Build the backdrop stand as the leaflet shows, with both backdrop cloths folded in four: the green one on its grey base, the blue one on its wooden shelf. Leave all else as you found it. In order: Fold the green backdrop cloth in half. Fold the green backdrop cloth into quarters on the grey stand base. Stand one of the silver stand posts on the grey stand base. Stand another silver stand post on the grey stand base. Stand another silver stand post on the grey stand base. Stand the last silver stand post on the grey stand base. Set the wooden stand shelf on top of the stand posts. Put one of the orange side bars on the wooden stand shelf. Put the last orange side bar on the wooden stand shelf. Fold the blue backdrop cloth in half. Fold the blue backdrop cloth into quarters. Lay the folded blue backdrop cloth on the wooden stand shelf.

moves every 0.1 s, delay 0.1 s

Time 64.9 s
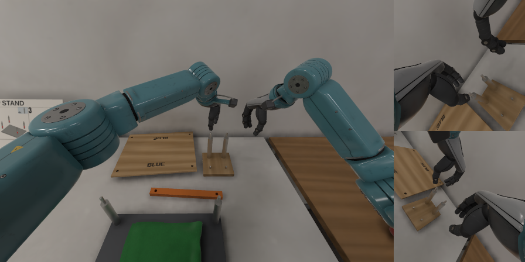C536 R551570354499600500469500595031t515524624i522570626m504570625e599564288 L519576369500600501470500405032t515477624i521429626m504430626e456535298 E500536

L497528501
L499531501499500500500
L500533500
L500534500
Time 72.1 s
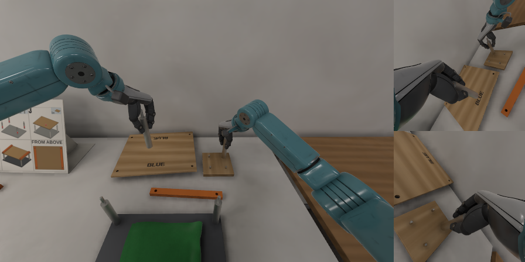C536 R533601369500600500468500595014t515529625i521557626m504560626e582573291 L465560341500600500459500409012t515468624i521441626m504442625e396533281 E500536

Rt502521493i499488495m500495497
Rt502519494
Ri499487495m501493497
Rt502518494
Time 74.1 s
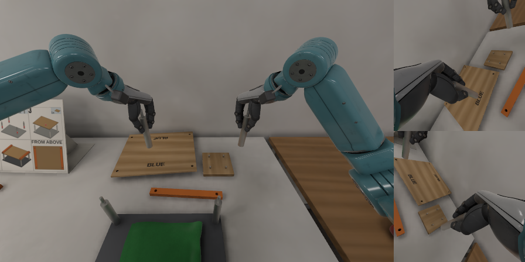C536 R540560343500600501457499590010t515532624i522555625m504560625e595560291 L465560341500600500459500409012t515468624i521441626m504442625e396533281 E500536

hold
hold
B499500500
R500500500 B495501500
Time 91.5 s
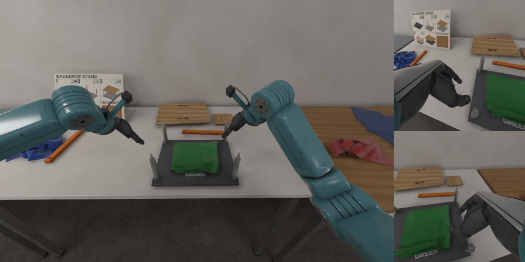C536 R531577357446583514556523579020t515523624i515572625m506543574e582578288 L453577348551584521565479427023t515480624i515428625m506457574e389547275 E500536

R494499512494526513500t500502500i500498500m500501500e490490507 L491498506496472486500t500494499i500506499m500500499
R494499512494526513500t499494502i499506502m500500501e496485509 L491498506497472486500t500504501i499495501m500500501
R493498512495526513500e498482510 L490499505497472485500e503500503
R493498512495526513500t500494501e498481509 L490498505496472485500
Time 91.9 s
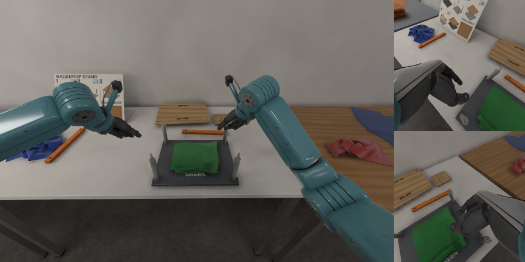C536 R528576363439574530575542550014t515527624i516568625m506544574e576574291 L449576351555574540583460461016t515475624i515432625m506457574e390548276 E500536

R493497512495526513500e497479509 L491497505496472486500
R493497512495524513500e496479509 L492498505497473486500
R494498510495521511500e495483507 L493499505497477488500
R496499507496516509500e495487505 L495499503498483491500
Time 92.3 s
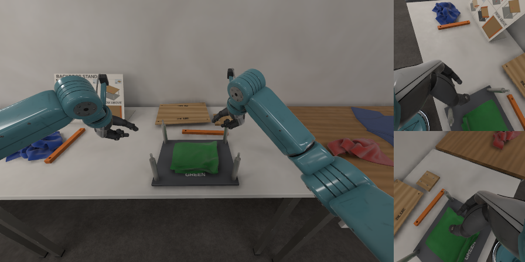C536 R525574369440565547579559518019t515523624i515570626m506543574e575566295 L445574354550565558580441497019t515477624i515429625m506456574e391548278 E500536

R498499504498509505500e497493502 L497499502499491495500
hold
L500500500
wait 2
B505500500
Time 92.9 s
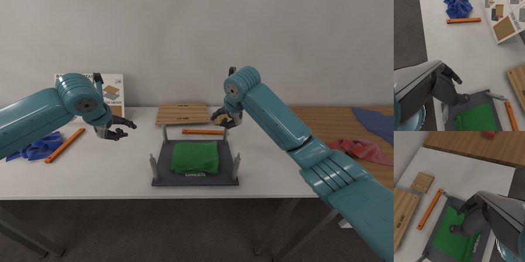C536 R524574371442563552576564507019t515523624i515570626m506543574e574562296 L444574355547562562576436507020t515477624i515429625m506456574e392549278 E500536

B514500500
B524501500
B533502500
B542502500
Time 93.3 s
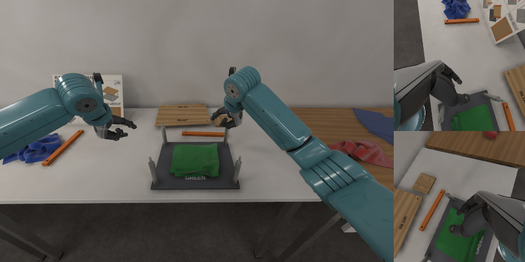C536 R524574371442563552576564507019t515523624i515570626m506543574e574563297 L444574355547562562576436507020t515477624i515429625m506456574e392549279 E500536

B549501500
B555502500
B560502500
B563502500
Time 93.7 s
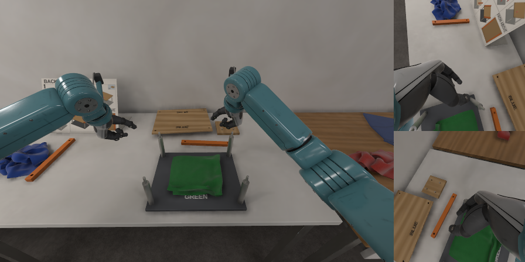C536 R524574371442563552576564507019t515523624i515570626m506543574e574562297 L444574355547562562576436507020t515477624i515429625m506456574e392549279 E500536

B565502500
B566503500
B565503501
B562502501
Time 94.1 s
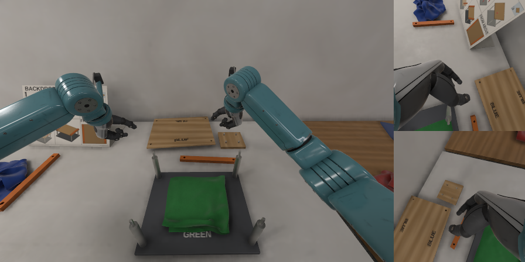C536 R524574371442563552576564507019t515523624i515570626m506543574e574562296 L444574355547562562576436507020t515477624i515429625m506456574e392549278 E500536

B559502500
B554502500
B547502500
B540501500
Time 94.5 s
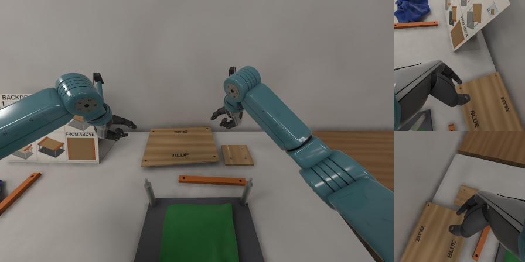C536 R524574371442563552576564507019t515523624i515570626m506543574e574562296 L444574355547563562576436507020t515477624i515429625m506456574e392549278 E500536

B532501500
B523501500
B513500500
hold
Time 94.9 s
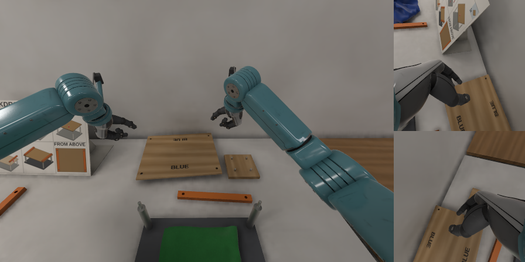C536 R524574371442563552576564507019t515523624i515570626m506543574e574562296 L444574354547563562576436507020t515477624i515429625m506456574e392549278 E500536

hold
hold
hold
hold
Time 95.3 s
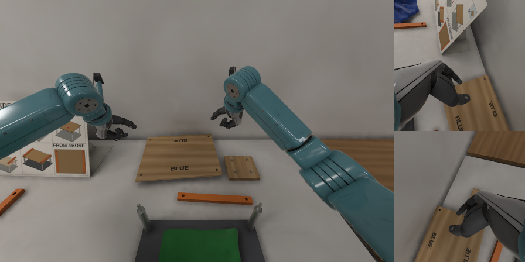C536 R524574371442563552576564507019t515523624i515570626m506543574e574562297 L444574355547562562576436507020t515477624i515429625m506456574e392549279 E500536

hold
hold
R500510504 L500510504
R500522508 L500522508
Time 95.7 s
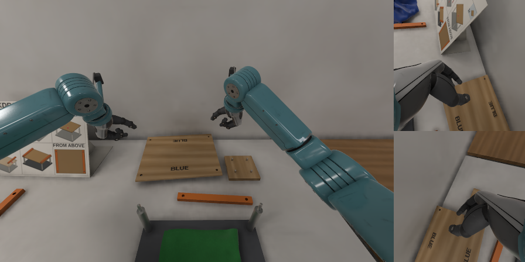C536 R524574371442563552576564507019t515523624i515570626m506543574e574562296 L444574355547562562576436507020t515477624i515429625m506456574e392549278 E500536

R500532512 L500533512
R500538514 L500538514
R500540513 L500540514
R500539511 L500539512
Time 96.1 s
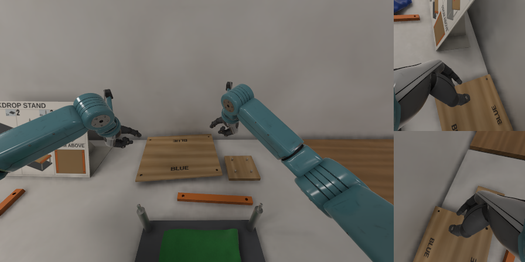C536 R524589376442563552576564507019t515523624i515570626m506543574e572567295 L444589360547563562576436507020t515477624i515429625m506456574e394555279 E500536

R500536508 L500537508e505512501
R500534506 L500534506
R500528505 L500527505
R500521503e499504498 L500521503
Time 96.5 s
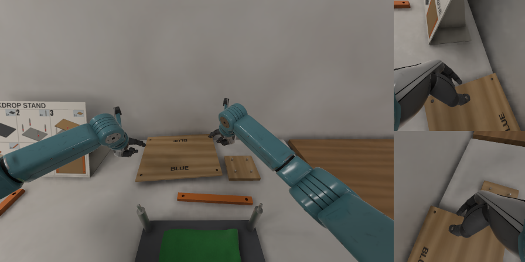C536 R524604380442563552576564507019t515523624i515570626m506543574e570573293 L444604364547563562576436507020t515477624i515429625m506456574e396561279 E500536

R500512501 L500512501
L500504500
hold
R500500500
hold
L500500500
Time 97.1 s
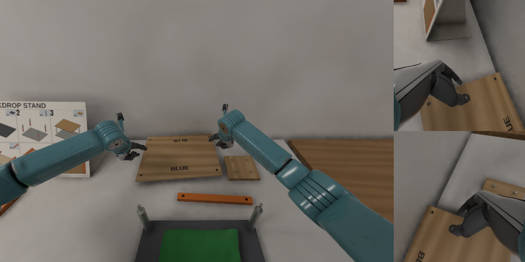C536 R524608380442563552576564507019t515523624i515570626m506543574e570574293 L444608364547562562576436507020t515477624i515429625m506456574e397563279 E500536

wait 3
R500508500 L500508500499500500500
R500515500501501500500 L500515499
R500520500 L500520499
R500519500 L501519500
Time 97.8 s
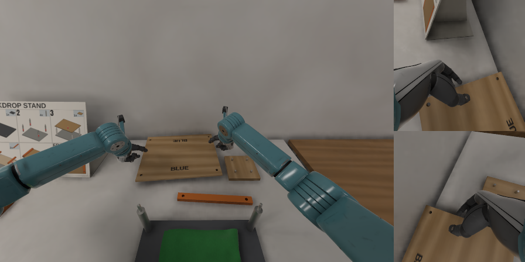C536 R524612380442563552576564507019t515523624i515570626m506543574e569575292 L444612364547563562576436507020t515477624i515429625m506456574e398565279 E500536

R497514499 L504514500
R493507499 L507507501
R490502499 L510503501
R490501499 L510500501
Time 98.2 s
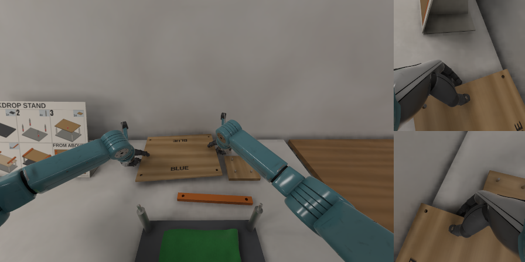C536 R523617380442562553576564507019t515523624i515570626m506543574e568577291 L445618364547563562576436507020t515477624i515429625m506456574e400567279 E500536

R494500500 L506500500
L504500500500500500500
R496501499m500500501
hold
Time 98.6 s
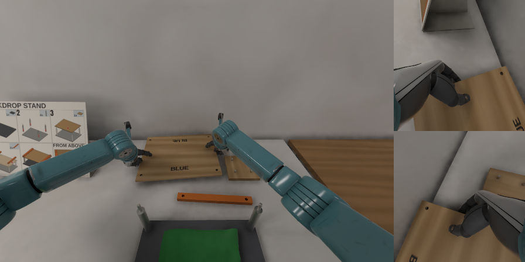C536 R521618380443563553577564507019t515523624i515570626m506544574e566577291 L447617365547563562577436508020t515477624i515429625m506456574e401568280 E500536

R496501500500500500500
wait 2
Rt500503500i500496500 Lt500497500i500502500
Rt500505500i500494500 Lt500495500i500504500
Rt500505500i500496500 Lt500495500i500505500
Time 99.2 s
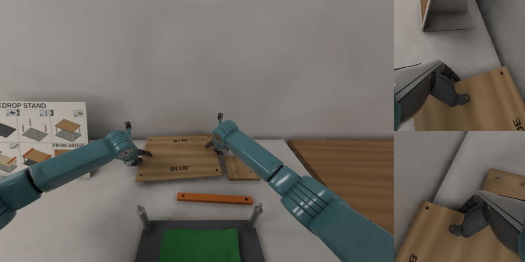C536 R521617380443563553577564507019t515523624i515570626m506544574e566577291 L447617365547563562577436508019t515477624i515429625m506456574e401568280 E500536

Rt500504500i500499499 Lt500495500i499500500
Rt500504500 Lt500496500i500499500
Rt500504500 Lt499496500
Rt500504500 Lt499496500
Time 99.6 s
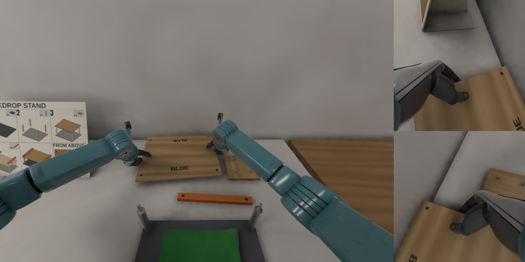C536 R521617380443563553577564507012t515529624i515569625m506544574e566577291 L447617365547563562577436508013t516471624i515430626m506456574e401568280 E500536

Rt500504500i500499500 Lt500496500
Rt500504500i500499500 Lt500496500
Rt500504500i500499500 Lt500496500
Rt499504500i500499500 Lt500496500
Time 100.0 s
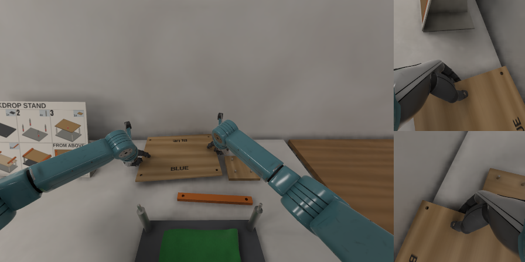C536 R521617380443563553577564507008t516534624i515570625m506544574e566577291 L447617365547563562577436508008t515466624i515430626m506456574e401568280 E500536

Rt499504500 Lt500501500i500502500
Rt500502499i501496499 Lt501494498i501508498m500500499
Rt501508497i502489498m500500498 Lt501488495i502515496m500500497
Rt501515494i502482495m500500497 Lt501483494i502518495
Rt501517494i502482495m500500497 Lt501483494m500500497
Ri502482495m500500497 Lm500500497
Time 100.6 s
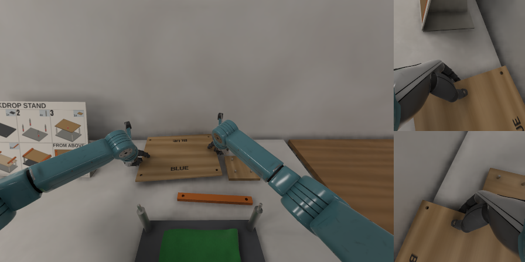C536 R521617380443563553577564507004t516537624i515568625m506544572e566577291 L447617365547563562576436507004t516464624i515433625m506456572e401568280 E500536

Rm500500497 Lm500500497
Rt501516494m500500497 Lm500500497
Rm500500497
Lt500485494m500500497
